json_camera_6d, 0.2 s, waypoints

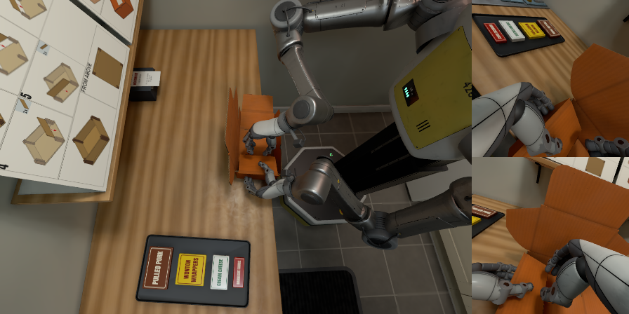R 79 -20 756, -4 59 81, -96 -25 13, 31, tips 15 28 134, 25 73 136, 6 76 135, -11 74 131. L 67 56 779, -39 -55 74, 55 -78 -30, 56, tips 13 -14 134, 25 -87 136, 6 -86 135, -11 -98 131. Base. Camera 814, 3 -34 -94
{"right": {"position": [0.079, -0.020, 0.756], "rotation": [-0.272, 0.773, -0.573, -0.961, -0.245, 0.126], "gripper": 0.031, "thumb": [0.015, 0.028, 0.134], "index": [0.025, 0.073, 0.136], "middle": [0.006, 0.076, 0.135], "ring": [-0.011, 0.074, 0.131]}, "left": {"position": [0.067, 0.056, 0.779], "rotation": [-0.740, -0.287, -0.608, 0.548, -0.782, -0.297], "gripper": 0.056, "thumb": [0.013, -0.014, 0.134], "index": [0.025, -0.087, 0.136], "middle": [0.006, -0.086, 0.135], "ring": [-0.011, -0.098, 0.131]}, "base": [0.000, 0.000, 0.000]}

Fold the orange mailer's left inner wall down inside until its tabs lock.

{"right": {"position": [0.078, -0.006, 0.783], "rotation": [-0.275, 0.714, -0.643, -0.960, -0.238, 0.146], "gripper": 0.026, "thumb": [0.015, 0.030, 0.134], "index": [0.025, 0.072, 0.135], "middle": [0.006, 0.074, 0.135], "ring": [-0.011, 0.074, 0.131]}, "left": {"position": [0.067, 0.057, 0.779], "rotation": [-0.744, -0.290, -0.602, 0.552, -0.774, -0.311], "gripper": 0.055, "thumb": [0.013, -0.015, 0.134], "index": [0.025, -0.086, 0.136], "middle": [0.006, -0.086, 0.135], "ring": [-0.011, -0.097, 0.131]}, "base": [0.000, 0.000, 0.000]}
